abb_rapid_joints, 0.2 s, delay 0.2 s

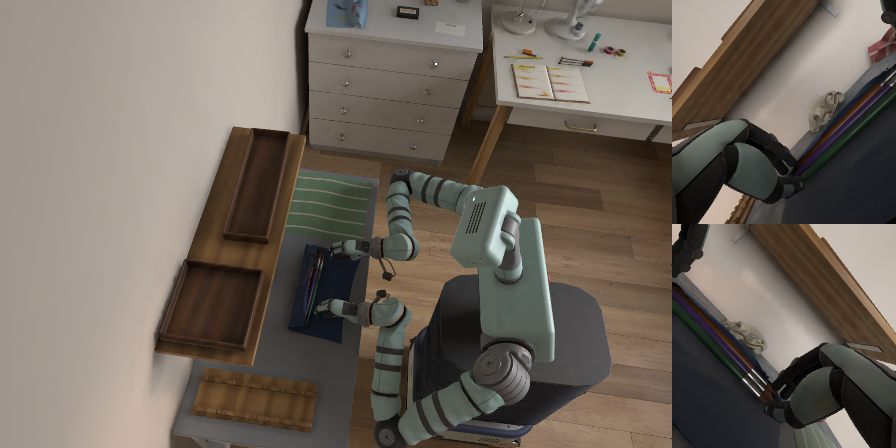R joints 72 50 -56 137 40 -124 122, 560 -104 837, 60 -1 -80, 80 -1 60, 12, tips 13 27 104, 18 52 105, 3 52 105. L joints 65 40 -46 132 32 -118 106, 575 78 839, 60 -1 -80, -80 2 -60, 11, tips 13 -27 104, 18 -51 105, 4 -51 105. Torso joints 84. Base. Camera 523 629 2111, 3 -55 -83, -99 -12 4
T_ROB_R: MoveAbsJ [72.1,50.5,-55.6,137.0,40.0,-123.8,121.8], vmax, fine, tool0;
T_ROB_R: g_MoveTo 11.8;
T_ROB_R: Set_thumb [13.0,27.2,104.2];
T_ROB_R: Set_index [17.7,51.7,105.2];
T_ROB_R: Set_middle [3.1,51.5,105.2];
T_ROB_L: MoveAbsJ [65.4,39.8,-46.2,131.9,31.6,-117.9,105.7], vmax, fine, tool0;
T_ROB_L: g_MoveTo 11.5;
T_ROB_L: Set_thumb [12.8,-27.3,104.4];
T_ROB_L: Set_index [17.8,-51.3,105.0];
T_ROB_L: Set_middle [3.6,-51.4,105.3];
Set_torso [83.7];
Set_base [0.0,0.0,0.0];

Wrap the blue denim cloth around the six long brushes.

T_ROB_R: MoveAbsJ [72.6,47.5,-47.7,138.0,58.3,-134.1,123.7], vmax, fine, tool0;
T_ROB_R: g_MoveTo 11.7;
T_ROB_R: Set_thumb [12.8,26.8,104.3];
T_ROB_R: Set_index [17.7,51.6,105.2];
T_ROB_R: Set_middle [2.8,50.8,105.5];
T_ROB_L: MoveAbsJ [65.3,34.1,-37.7,132.9,47.9,-130.9,105.1], vmax, fine, tool0;
T_ROB_L: g_MoveTo 11.3;
T_ROB_L: Set_thumb [13.1,-26.9,104.5];
T_ROB_L: Set_middle [3.6,-52.0,105.4];
